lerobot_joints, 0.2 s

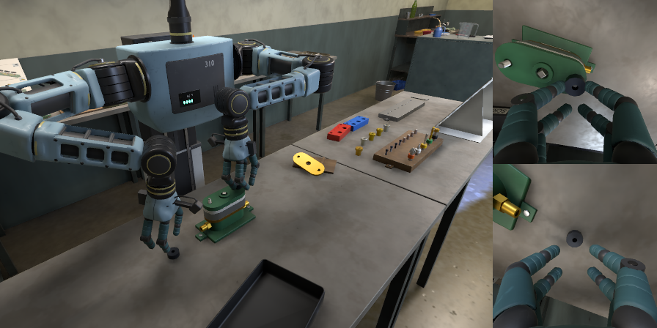R joints 102 76 -123 134 -100 79 -66, 315 -280 61, -10 -7 -99, 56 -83 0, 39, tips 18 -28 131, 19 27 131, -19 26 131, -19 -27 131. L joints 87 10 -94 110 -100 89 -154, 341 -45 118, 11 2 -99, -26 97 -1, 23, tips 18 20 131, 19 -19 131, -19 -12 129, -19 12 129. Torso joints 733. Base. Camera 834 -503 554, -63 60 -49, 70 72 -2
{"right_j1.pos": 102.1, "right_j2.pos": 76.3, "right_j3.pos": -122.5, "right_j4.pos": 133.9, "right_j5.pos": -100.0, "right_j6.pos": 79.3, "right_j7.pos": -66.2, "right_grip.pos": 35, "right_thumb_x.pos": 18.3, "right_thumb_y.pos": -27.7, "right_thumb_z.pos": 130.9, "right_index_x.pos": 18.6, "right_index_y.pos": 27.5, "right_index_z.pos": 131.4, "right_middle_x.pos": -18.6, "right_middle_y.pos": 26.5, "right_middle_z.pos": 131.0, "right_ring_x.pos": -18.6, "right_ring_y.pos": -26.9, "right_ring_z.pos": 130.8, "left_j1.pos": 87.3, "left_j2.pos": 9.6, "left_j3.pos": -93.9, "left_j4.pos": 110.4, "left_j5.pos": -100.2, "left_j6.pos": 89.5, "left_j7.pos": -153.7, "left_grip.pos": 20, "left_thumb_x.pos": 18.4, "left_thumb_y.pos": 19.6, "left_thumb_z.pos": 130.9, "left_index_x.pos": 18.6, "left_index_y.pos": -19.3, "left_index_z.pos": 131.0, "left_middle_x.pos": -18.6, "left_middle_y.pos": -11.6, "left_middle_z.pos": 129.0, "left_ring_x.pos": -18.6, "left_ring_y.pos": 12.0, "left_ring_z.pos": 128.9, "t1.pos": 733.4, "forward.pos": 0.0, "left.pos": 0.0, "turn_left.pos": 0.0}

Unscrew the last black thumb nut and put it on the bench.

{"right_j1.pos": 102.1, "right_j2.pos": 76.3, "right_j3.pos": -122.5, "right_j4.pos": 133.9, "right_j5.pos": -100.0, "right_j6.pos": 79.3, "right_j7.pos": -66.3, "right_grip.pos": 35, "right_thumb_x.pos": 18.3, "right_thumb_y.pos": -27.4, "right_thumb_z.pos": 130.9, "right_index_x.pos": 18.6, "right_index_y.pos": 27.4, "right_index_z.pos": 131.5, "right_middle_x.pos": -18.6, "right_middle_y.pos": 26.8, "right_middle_z.pos": 131.1, "right_ring_x.pos": -18.6, "right_ring_y.pos": -27.0, "right_ring_z.pos": 130.8, "left_j1.pos": 87.3, "left_j2.pos": 9.5, "left_j3.pos": -93.9, "left_j4.pos": 110.3, "left_j5.pos": -100.2, "left_j6.pos": 89.5, "left_j7.pos": -153.5, "left_grip.pos": 6, "left_thumb_x.pos": 18.4, "left_thumb_y.pos": -10.4, "left_thumb_z.pos": 114.9, "left_index_x.pos": 18.6, "left_index_y.pos": 23.7, "left_index_z.pos": 102.0, "left_middle_x.pos": -18.6, "left_middle_y.pos": 23.4, "left_middle_z.pos": 104.0, "left_ring_x.pos": -18.6, "left_ring_y.pos": -23.0, "left_ring_z.pos": 103.9, "t1.pos": 733.4, "forward.pos": -0.2, "left.pos": 0.2, "turn_left.pos": 0.0}
